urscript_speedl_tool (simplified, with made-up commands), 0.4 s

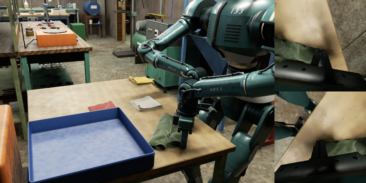R 233 505 914, -1 100 0, -23 0 -97, 2. L 176 505 765, -1 100 -1, -25 -1 -97, 9. Base. Camera 518, 1 37 93, 100 -2 0

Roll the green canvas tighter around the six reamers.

right: speedl(in_tool([-0.003, -0.001, -0.015, 0.00, 0.00, 0.00]), a=5)
right: rq_move(247)
left: speedl(in_tool([-0.002, 0.001, -0.016, 0.00, 0.00, 0.02]), a=5)
left: rq_move(240)
set_base([0.000, 0.000, 0.000])
